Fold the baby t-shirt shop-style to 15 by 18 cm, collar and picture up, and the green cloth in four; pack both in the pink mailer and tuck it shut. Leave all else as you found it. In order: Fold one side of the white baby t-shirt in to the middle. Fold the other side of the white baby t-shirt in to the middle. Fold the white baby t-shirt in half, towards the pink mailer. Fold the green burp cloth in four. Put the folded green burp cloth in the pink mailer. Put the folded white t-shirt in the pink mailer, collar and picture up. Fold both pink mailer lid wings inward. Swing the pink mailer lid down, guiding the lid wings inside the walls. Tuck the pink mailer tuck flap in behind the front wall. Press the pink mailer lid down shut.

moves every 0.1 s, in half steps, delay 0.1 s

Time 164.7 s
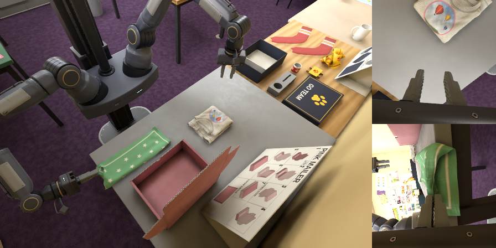C556 R411702325581523554481597487002e326640342 L551656420500600501401500513031e496573470

R494482503497518506500
R494482503497516506500
R496482501499516504500
R496486501499516504500
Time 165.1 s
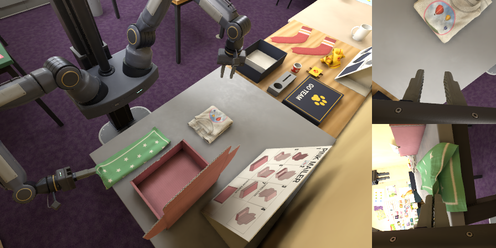C556 R409699325586528542475596488002e321633347 L551656420500600501401500513031e496573470

R497490500499514504500
R499494501497510503500
hold
hold
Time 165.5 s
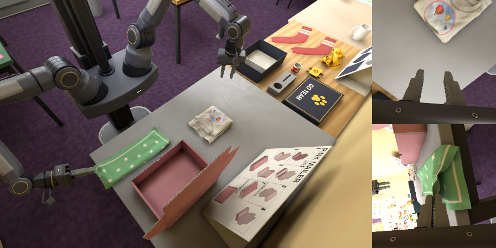C556 R409697325589531534471595489002e318628350 L551656420500600501401500513031e496573470

hold
R497498503500504500500
R494498500500508500500
R490496499500510500500
